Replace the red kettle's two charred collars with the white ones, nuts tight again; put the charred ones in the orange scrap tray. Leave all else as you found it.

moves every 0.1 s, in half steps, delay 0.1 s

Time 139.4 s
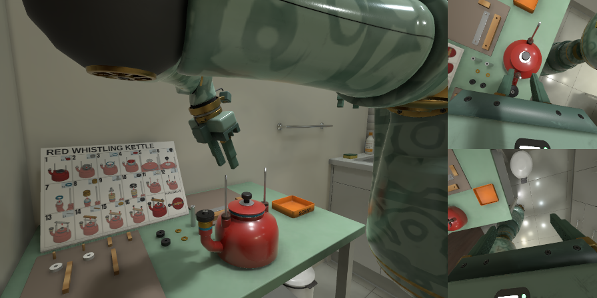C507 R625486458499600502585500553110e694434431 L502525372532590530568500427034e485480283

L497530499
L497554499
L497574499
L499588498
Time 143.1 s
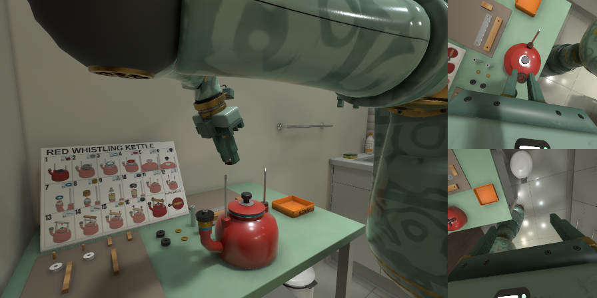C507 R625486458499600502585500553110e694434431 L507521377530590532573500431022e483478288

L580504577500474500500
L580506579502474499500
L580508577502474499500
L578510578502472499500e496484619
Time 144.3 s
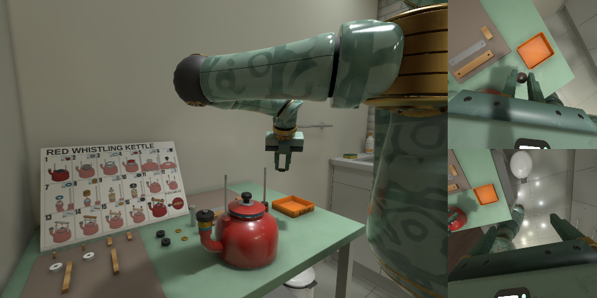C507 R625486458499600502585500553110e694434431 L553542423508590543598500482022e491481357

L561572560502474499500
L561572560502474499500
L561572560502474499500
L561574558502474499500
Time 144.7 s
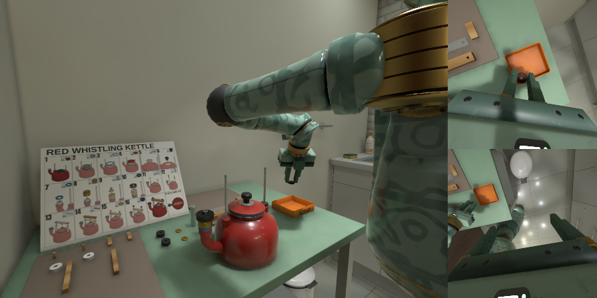C507 R625486458499600502585500553110e694434431 L565557436499590543600500502022e506492373

L551582549503478501500e581546549
L538590534501484502500e571536538
L521588519502492499500e549530522
L508578506e528530508
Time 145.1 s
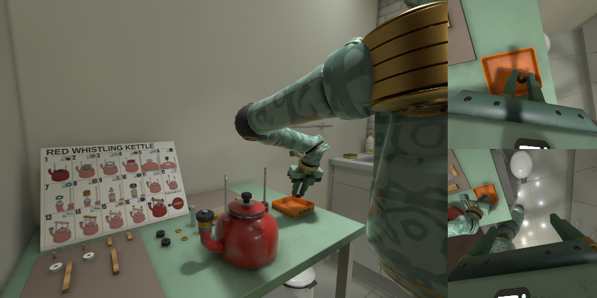C507 R625486458499600502585500553110e694434431 L574574444493590543599501514022e521500382

L500558500
L499536498500500500500
hold
hold
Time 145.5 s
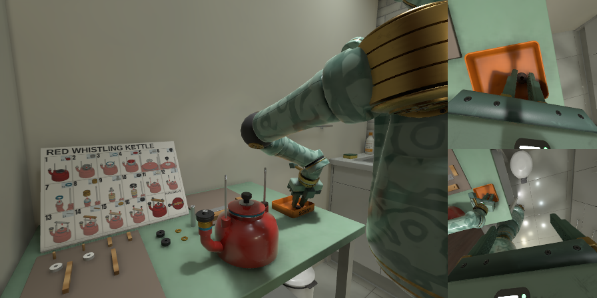C507 R625485458499600502585500553110e694434431 L574582444493590544599500514022e523504382

hold
L501504497
L501500497497500499511
hold
L499500498500500500500
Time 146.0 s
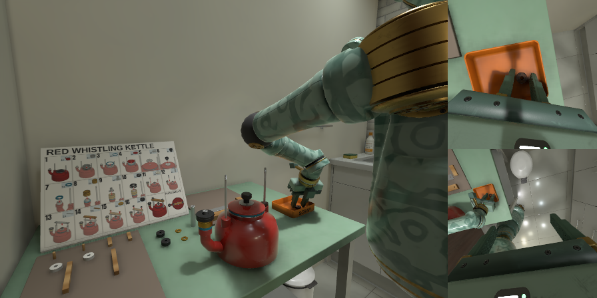C507 R625486458499600502585500553110e694435431 L574582444494590543599500514033e523504382

hold
hold
hold
L500482500
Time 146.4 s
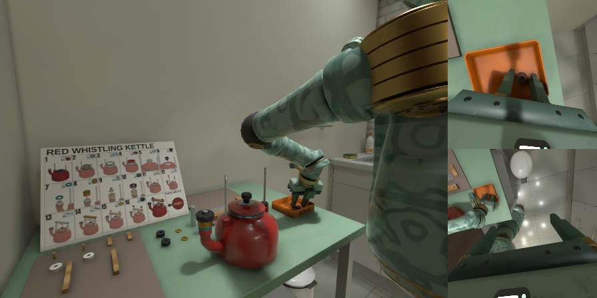C507 R625486458499600502585500553110e694435431 L574582444494590543599500514033e523504381

L499462498
L494434496500494500500
L487416487500486500500
L471412469500466500500
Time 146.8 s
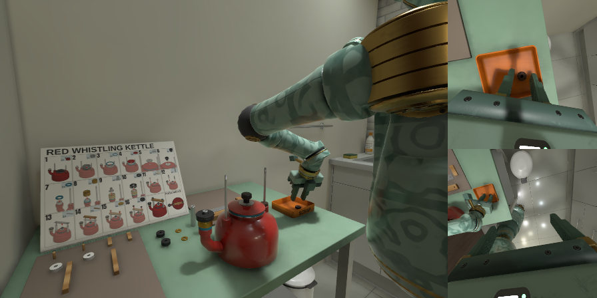C507 R625486458499600502585500553110e694435431 L573570443492590543598500518033e519496382

L452420450498446501500e475430495
L442428437498432501500e479420494
L437430434499428503500
L438432432499428503500
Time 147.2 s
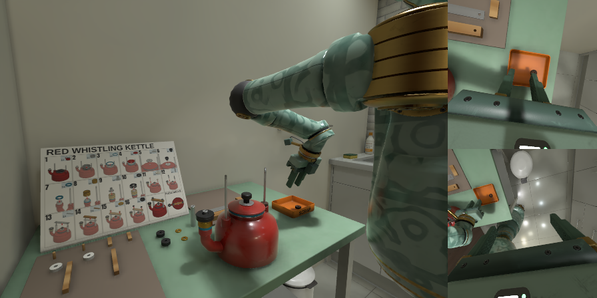C507 R625486458499600502585500553110e694434431 L562554431475590536581500558033e514481380

L438432432498428501500
L439432429498426501500
L441430429499426503500
L441430429499426503500
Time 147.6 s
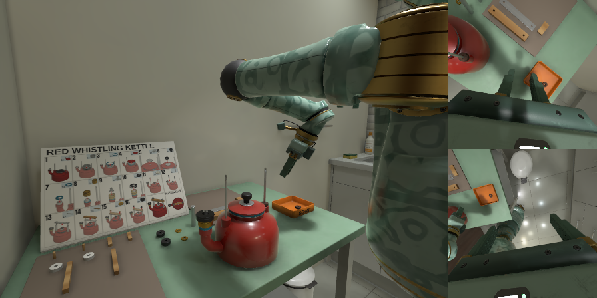C507 R625486458499600502585500553110e694434431 L549540417461590519542499591033e508471375

L441432429498426501500
L443434426498426501500
L442438424498426501500
L441452422498428501500
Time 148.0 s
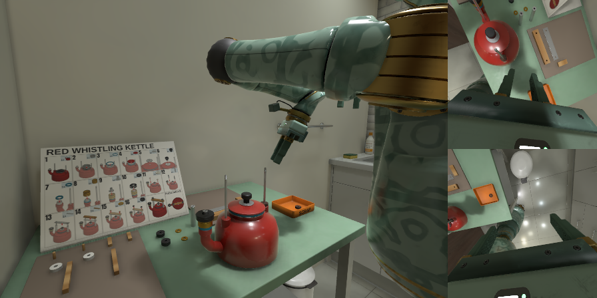C507 R625486458499600502585500553110e694434431 L537526402457590497490499600033e500464366

L444470424498432501500
L459494444499450503500
L475514468499472503500
L489516487498488501500
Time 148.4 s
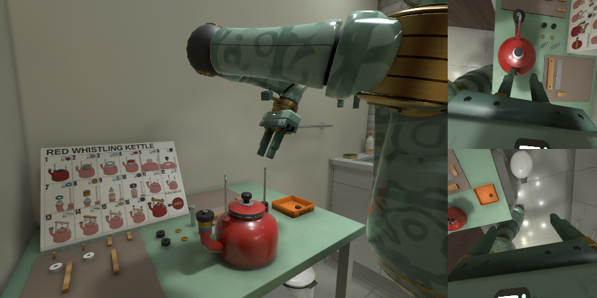C507 R625486458499600502585500553110e694434431 L528524391461590482456499590033e493464357

hold
hold
hold
hold
hold
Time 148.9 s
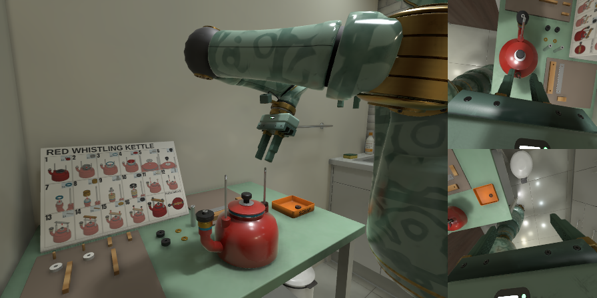C507 R625486458499600502585500553110e694434431 L527525390461590480455500589033e492465356

hold
L504512499
L506530498500502500500
L504554499
L502574499
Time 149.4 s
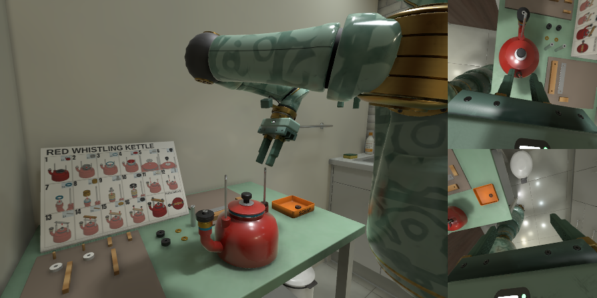C507 R625486458499600502585500553110e694434431 L528531390461590481456500590033e492469358

L499588498
L499592498
L501582497
L502568499
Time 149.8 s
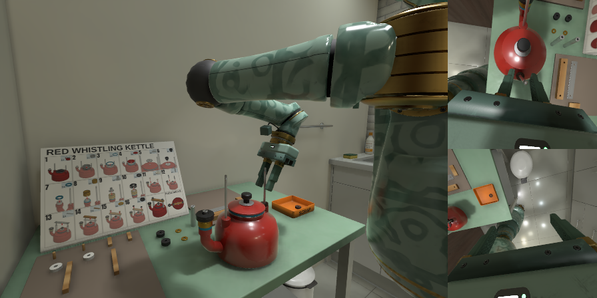C507 R625486458499600502585500553110e694434431 L528550390461590480455500589033e493482360

L500544500
L500526500
L500512500
hold
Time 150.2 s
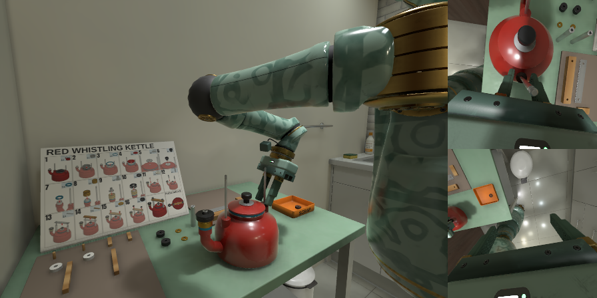C507 R625486458499600502585500553110e694434431 L528557390461590480455500590033e493487360

hold
L502498499500500500496
hold
L500498500500500500496
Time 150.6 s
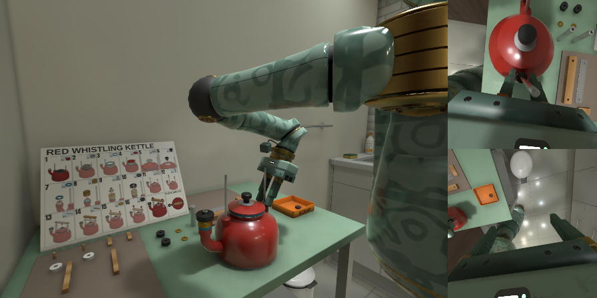C507 R625486458499600502585500553110e694434431 L528557390461590480456500590029e493487360

hold
L499500498500500500496
hold
L499500498500500500496
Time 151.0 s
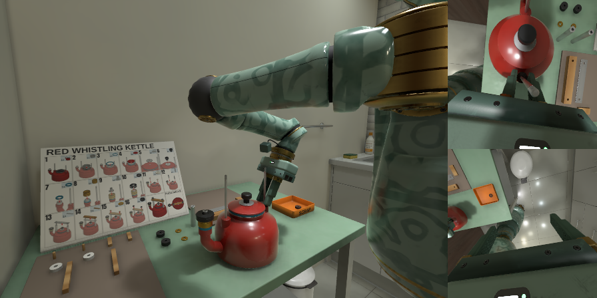C507 R625486458499600502585500553110e694434431 L528557390461590480456500590022e493487360

hold
L500500500500500500496
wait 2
L499484498
L499464498
L499444498
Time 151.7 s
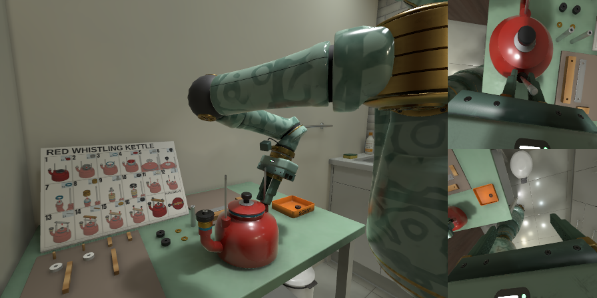C507 R625486458499600502585500553110e694434431 L528553390461590481456500590022e493484359

L501428497
L499420498
L500420500
L500422500498500501505
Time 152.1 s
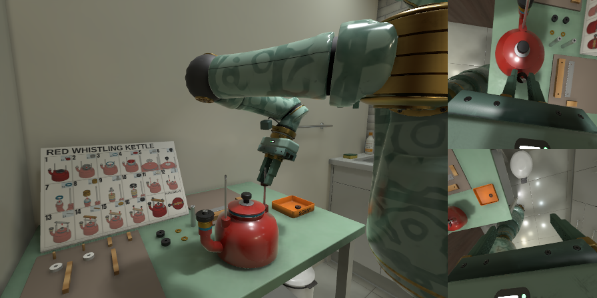C507 R625486458499600502585500553110e694434431 L528538390461590481456500590022e492474358

L503422501498502501500
L514430517500512500500
L526444536500524500500
L542488558500542500500
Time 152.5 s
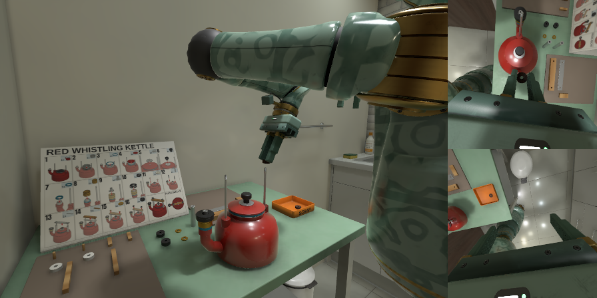C507 R625486458499600502585500553110e694434431 L530524392460590483461500592021e493465358

L554530575500556500500
L557562578500564500500
L556576575502566499500
L554582571504566499500
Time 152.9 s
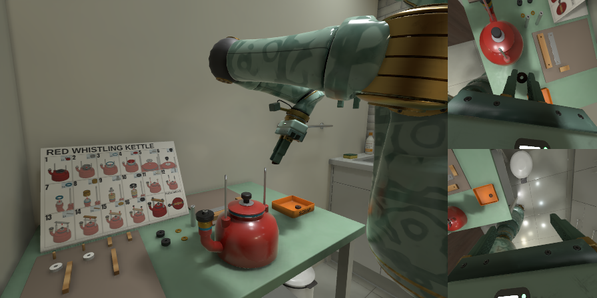C507 R625486458499600502585500553110e694434431 L542533409456590501506501600021e506467372

L554582569503564497500
L553584567501564497500
L556584568501564497500
L556584568502564499500
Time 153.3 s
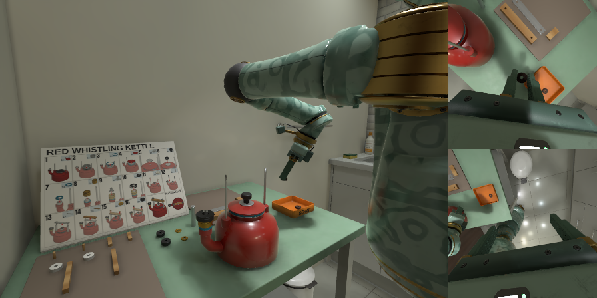C507 R625486458499600502585500553110e694434431 L553551423462590521550501587021e514478380

L554586564502562499500e537546524
L547592554501554497500e533552517
L536596541501542497500e526562510
L520594523503524497500
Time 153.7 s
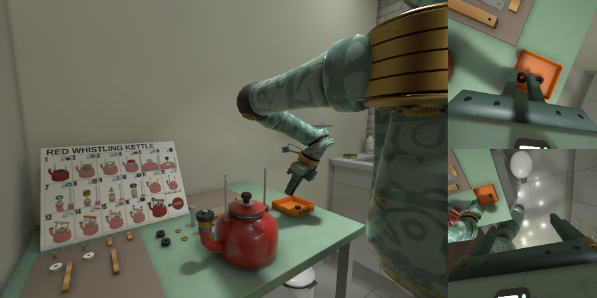C507 R625486458499600502585500553110e694434431 L563569435472590533578501562021e521489384

L508582506
L502558499
L501536497500502500500
L499516498
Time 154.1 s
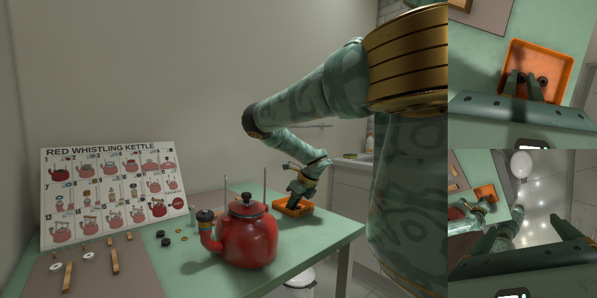C507 R625486458499600502585500553110e694435431 L564582436474590535581500559021e523497384

hold
hold
L501502497
L501500497500500500512
L501498497
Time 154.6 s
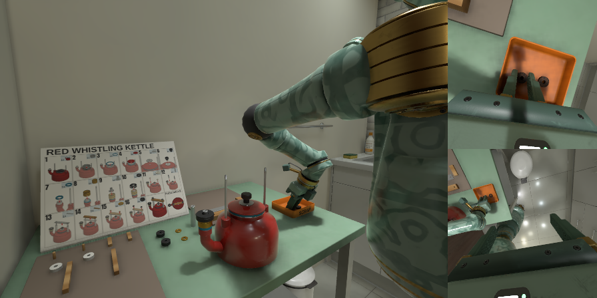C507 R625486458499600502585500553110e694435431 L564582436474590536581500559024e524498384

L499498498
hold
hold
hold
L500482500
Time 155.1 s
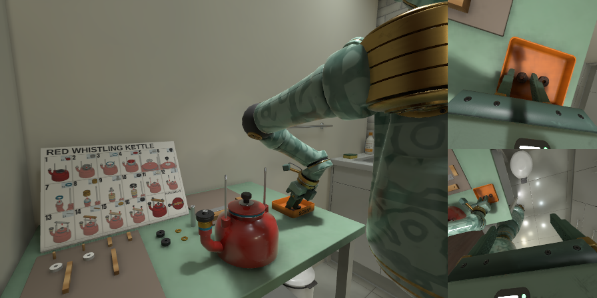C507 R625486458499600502585500553110e694435431 L564582436474590536581500559033e523498384

L499460498
L492432496
L482412491500498500503
L460410479
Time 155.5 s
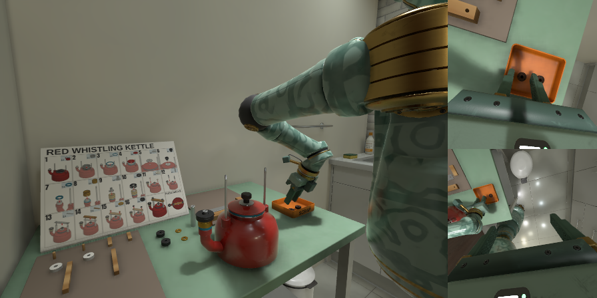C507 R625486458499600502585500553110e694435431 L562569435474590536581500559036e519489383

L438418470498496501500
L426424465
L421426464499496498500
L421428464500496500500
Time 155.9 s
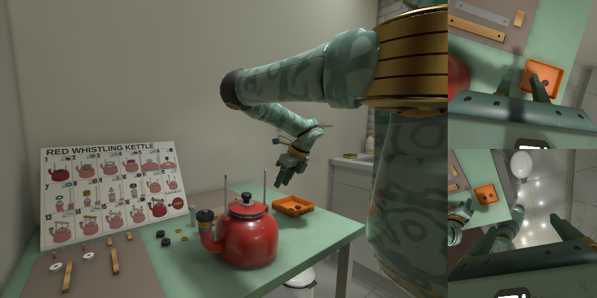C507 R625486458499600502585500553110e694435431 L548553429474590535579500561036e505476374

L421430464498494501500
L423430462
L421428463500496500500
L421428463500496500500
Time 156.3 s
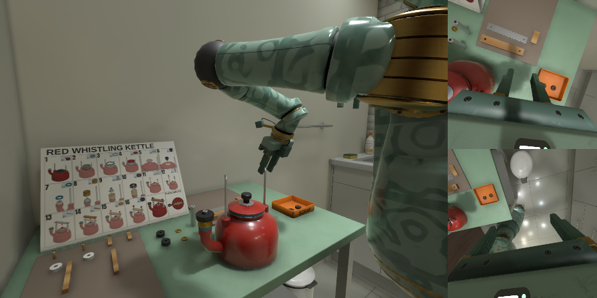C507 R625486458499600502585500553110e694435431 L532538422473590534578500563036e493466358

L419430463498494501500e462454416
L416442460
L411452457500496500500
L404468455500496500500
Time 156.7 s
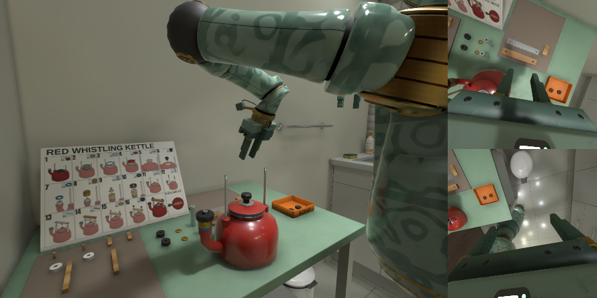C507 R625486458499600502585500553110e694434431 L514525413472590533576500565036e485460339

L399482455500494500500
L401498454
L401510454498496501500
L404522455498496501500
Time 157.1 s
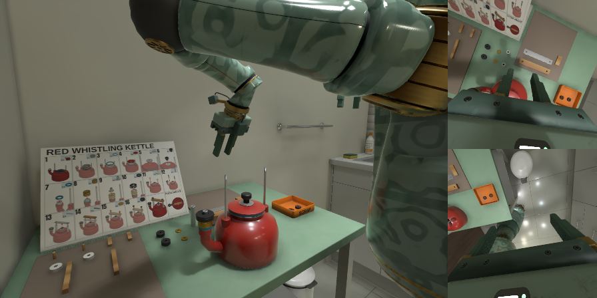C507 R625486458499600502585500553110e694434431 L493524404471590532574500567036e480464320

L404532455501494502500
L406540457e497530440
L409546458500496500500e500526448
L411548459500496500500
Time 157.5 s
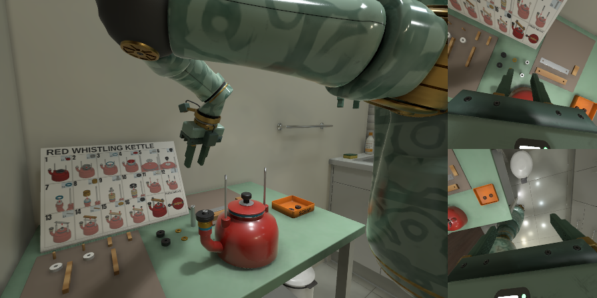C507 R625486458499600502585500553110e694435431 L473532395470590531572500569036e479470307

L412550461501494502500
L411552459
L411550459500496500500
L411548459502496499500
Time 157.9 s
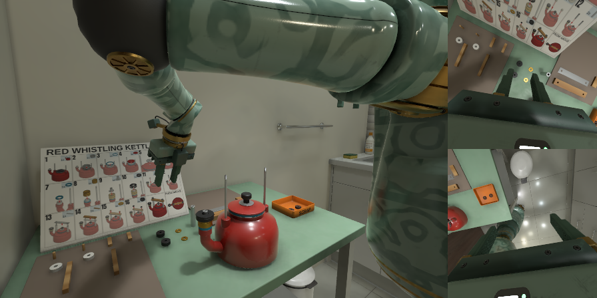C507 R625486458499600502585500553110e694435431 L454543386469590530570500572036e480476300

L411548459503496501500
L411548459501496502500
L412548461500496500500e497510511
L409550460500496500500
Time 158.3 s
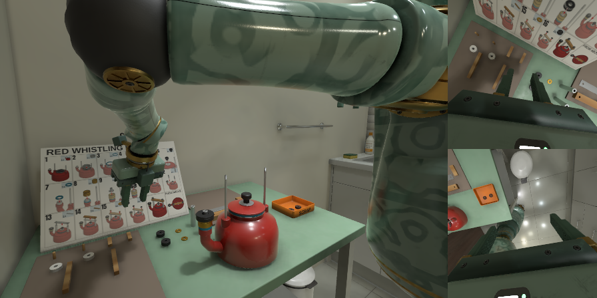C507 R625486458499600502585500553110e694435431 L437553379468590530568500573036e480479298

L412550461501496502500
L416556462501496502500
L427558469501496502500
L451554480
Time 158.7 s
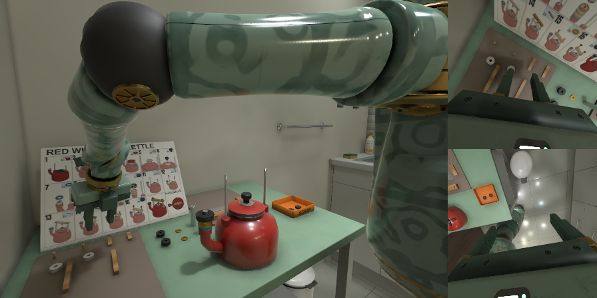C507 R625486458499600502585500553110e694434431 L417566370467590528566500575036e479485305

L477544493
L494524500
hold
hold
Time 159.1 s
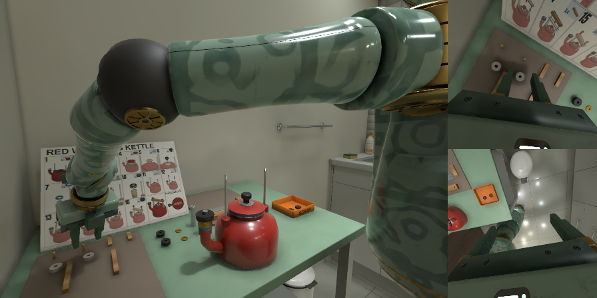C507 R625486458499600502585500553110e694434431 L414572368467590528566500576036e479488308

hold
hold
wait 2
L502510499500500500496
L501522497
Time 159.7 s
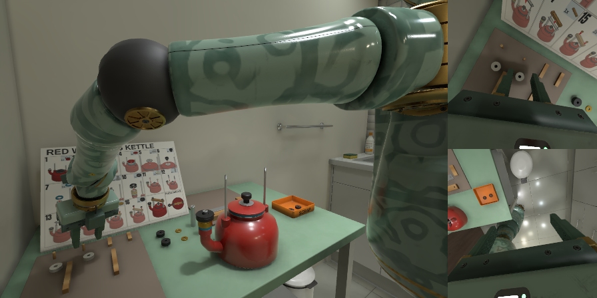C507 R625486458499600502585500553110e694434431 L414572369467590528565500576033e479489309

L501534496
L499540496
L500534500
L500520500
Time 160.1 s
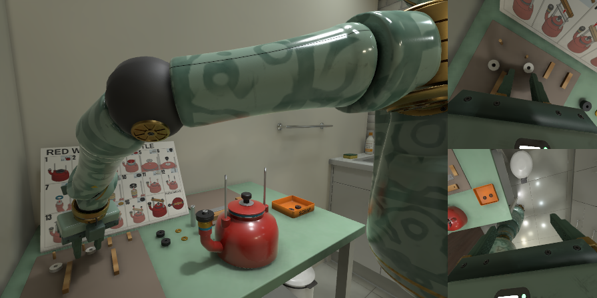C507 R625486458499600502585500553110e694434431 L414580368467590528566500576032e479493312

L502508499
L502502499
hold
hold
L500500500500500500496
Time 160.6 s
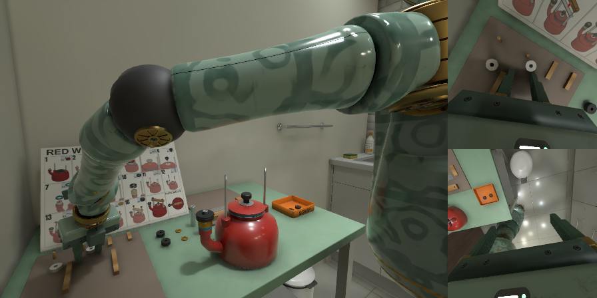C507 R625486458499600502585500553110e694434431 L414581368467590528566500576032e479494312

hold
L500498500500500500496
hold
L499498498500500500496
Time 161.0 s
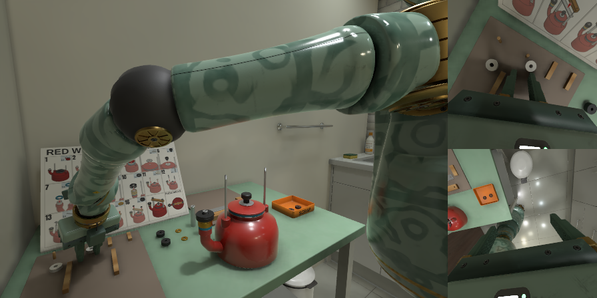C507 R625486458499600502585500553110e694434431 L414581368467590528566500576024e479494312

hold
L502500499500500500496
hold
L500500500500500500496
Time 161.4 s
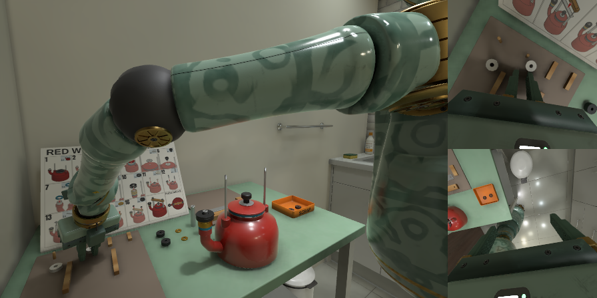C507 R625486458499600502585500553110e694434431 L414581368467590528566500576016e479494312

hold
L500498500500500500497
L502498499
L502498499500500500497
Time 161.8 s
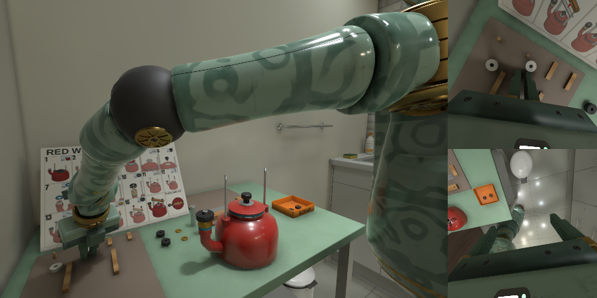C507 R625486458499600502585500553110e694434431 L414581368467590528566500576009e479494312

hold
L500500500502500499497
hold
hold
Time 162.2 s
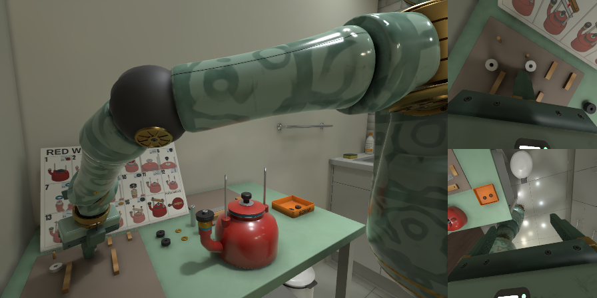C507 R625486458499600502585500553110e694434431 L414581368467590529565500576000e479494312

hold
L499484498500500500534
L501470502500496500500
L494464514498480501500
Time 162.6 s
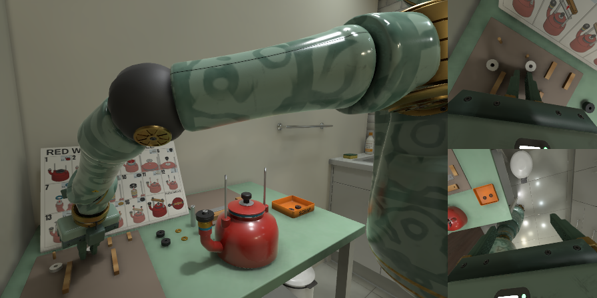C507 R625486458499600502585500553110e694434431 L414578368467590529565500576034e479492311

L486468528498462501500
L483478533500458500500e498484551
L488490527500466500500
L492496515500480500500
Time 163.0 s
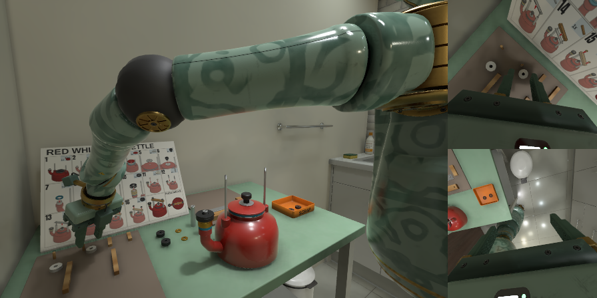C507 R625486458499600502585500553110e694435431 L412574374461590519543500590034e479489319

hold
hold
hold
hold
hold
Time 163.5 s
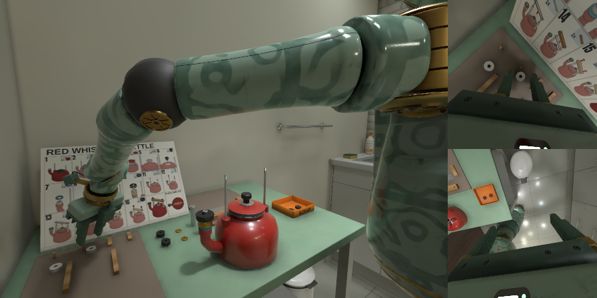C507 R625486458499600502585500553110e694434431 L411574375460590518540500592034e479489321

hold
hold
hold
L501518497500500500497
L501534497
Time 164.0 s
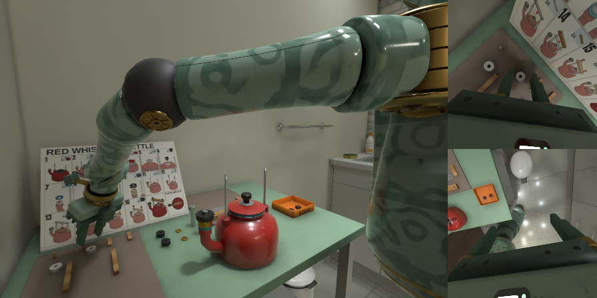C507 R625486458499600502585500553110e694434431 L411575375460590518540500592031e479490321

L500538500
L501528502
L500516500
hold
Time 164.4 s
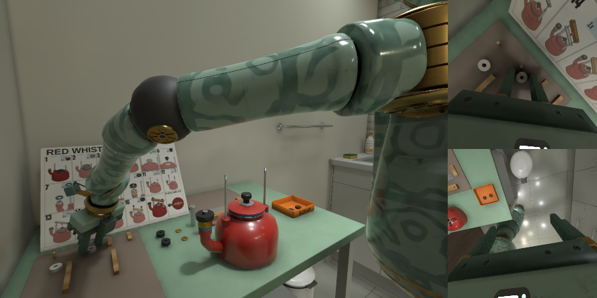C507 R625486458499600502585500553110e694435431 L411581375460590518540500592031e480494324

hold
hold
L500500500500500500496
hold
L500500500500500500496
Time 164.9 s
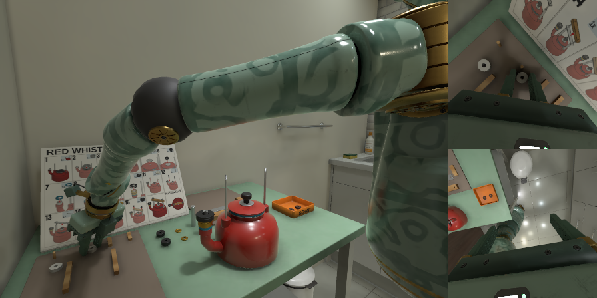C507 R625486458499600502585500553110e694435431 L411581375460590518540500592027e480495324

hold
L500500500500500500496
hold
L502500499500500500496
hold
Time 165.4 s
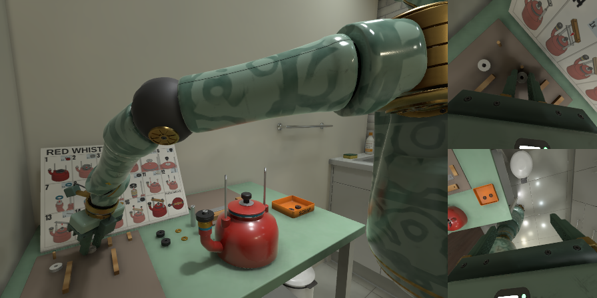C507 R625486458499600502585500553110e694435431 L411581375460590518540500592022e480494324

L500500500500500500505
hold
hold
hold
L499482498
